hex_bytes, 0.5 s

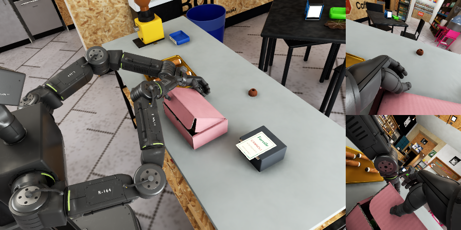R -82 657 800, 27 90 35, 54 -45 71, 59, tips 14 1 105, 18 72 105, 3 73 105, -10 73 102, -23 73 92. L 49 754 878, 53 62 -58, -60 -21 -77, 18, tips 13 -25 104, 17 -55 105, 3 -56 105, -11 -56 102, -23 -58 91. Base. Camera 812, -9 70 71, 99 13 0

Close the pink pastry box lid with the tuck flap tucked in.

82C6DE9A292C8127F87937F483D7F5800800800800800800800800800800800800800800800800800800BB37FB811809800800800800800800800800800800800800800800800
